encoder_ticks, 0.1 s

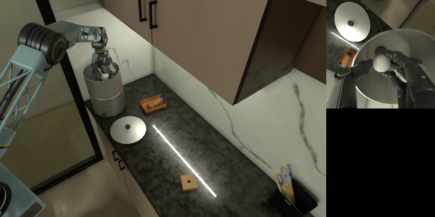R joints -10 57 19 64 -17 62 -74, 870 285 303, 0 1 -100, -22 98 1, 43, tips 0 -31 175, 30 17 177, 0 35 178, -30 11 176. Torso joints 694. Camera 161 -621 1141, 58 39 -72, 56 -83 1
1938,2692,2263,2775,1851,2754,1208,43,0,-31,175,30,17,177,0,35,178,-30,11,176,694

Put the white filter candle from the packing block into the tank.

1909,2684,2207,2778,1901,2746,1439,28,0,-2,164,30,2,171,0,16,174,-30,3,173,694
